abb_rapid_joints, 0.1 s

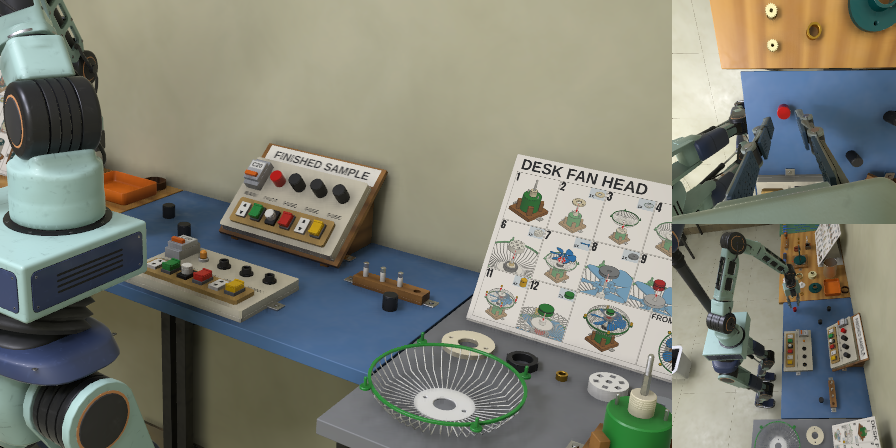R joints -69 43 -30 111 36 36 91, 357 320 74, 0 0 -100, 97 26 0, 40. Torso joints 401. Base. Camera -805 -987 704, 79 50 -35, 54 -84 5
MoveAbsJ [-68.8,42.6,-30.4,111.0,35.5,35.8,90.6], vmax, fine, tool0;
g_MoveTo 39.7;
Set_torso [401.1];
Set_base [0.0,0.0,0.0];

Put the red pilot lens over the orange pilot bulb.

MoveAbsJ [-67.5,44.9,-28.5,110.6,37.0,33.8,89.5], vmax, fine, tool0;
